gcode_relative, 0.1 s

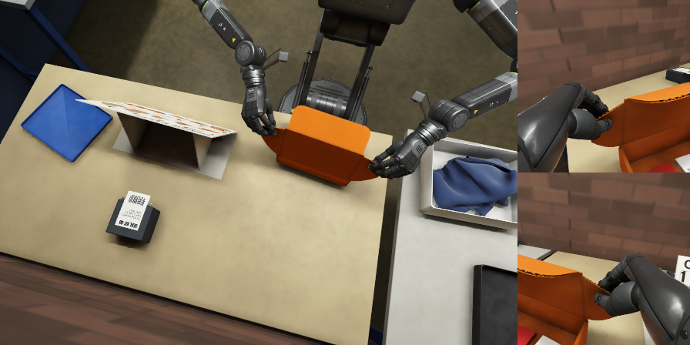R 544 -156 1001, 33 55 -77, 93 -6 36, 0, tips 16 38 124, 22 51 126, 4 49 125, -12 47 121, -27 49 109. L 562 150 1001, 27 -59 -76, -93 6 -37, 0, tips 16 -42 124, 21 -55 125, 4 -53 125, -13 -51 121, -27 -50 109. Base. Camera 938 -56 1818, -30 -11 -95, -30 95 -2

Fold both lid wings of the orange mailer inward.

T1 G91 G1 X-8.1 Y0.5 Z-3.2 A-0.8 B-4.0 C-0.1 S0.0
T1 M100 (ring) -1.3 1.4 0.6
T2 G91 G1 X-8.1 Y0.3 Z-2.7 A-0.2 B-4.2 C-0.3 S0.0
